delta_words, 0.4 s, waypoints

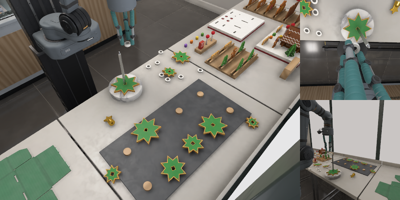R -107 471 707, 1 100 0, -1 0 -100, 30. Base. Camera 725, -3 77 64, 100 3 0

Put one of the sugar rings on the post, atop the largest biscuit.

R left 33 down 10 near 25 tipaway 1 tipright 1 close 3 B500500500
